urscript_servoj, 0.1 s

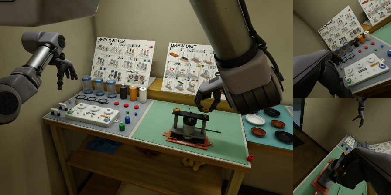R joints 9 33 85 69 -92 -86, 420 -387 176, 1 0 -100, 9 100 0, 18, tips 15 30 124, 22 65 125, 5 61 125, -12 43 56, -28 40 51. L joints -5 -12 117 -9 -74 -5, 436 224 236, 0 0 -100, -100 0 0, 96, tips 15 12 123, 26 -105 124, 5 -106 125, -16 -106 122, -40 -102 103. Torso joints 720. Base. Camera -264 -261 569, 87 15 -47, 18 -98 1
servoj([0.1551, 0.5747, 1.4826, 1.2111, -1.6056, -1.4923]) # right
rq_move(208) # right
set_thumb([0.015, 0.030, 0.124]) # right
set_index([0.022, 0.065, 0.125]) # right
set_middle([0.005, 0.061, 0.125]) # right
set_ring([-0.012, 0.043, 0.056]) # right
set_little([-0.028, 0.040, 0.051]) # right
servoj([-0.0944, -0.2027, 2.0420, -0.1550, -1.2945, -0.0951]) # left
rq_move(0) # left
set_thumb([0.015, 0.012, 0.123]) # left
set_index([0.026, -0.105, 0.124]) # left
set_middle([0.005, -0.106, 0.125]) # left
set_ring([-0.016, -0.106, 0.122]) # left
set_little([-0.040, -0.102, 0.103]) # left
set_torso([0.720])
set_base([0.000, 0.000, 0.0000])

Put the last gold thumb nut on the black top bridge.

servoj([0.1600, 0.5737, 1.4660, 1.2075, -1.6166, -1.5154]) # right
rq_move(247) # right
set_thumb([0.017, 0.048, 0.118]) # right
set_index([0.021, 0.054, 0.122]) # right
set_middle([0.005, 0.053, 0.122]) # right
set_ring([-0.012, 0.042, 0.056]) # right
set_base([0.000, 0.000, 0.0003])
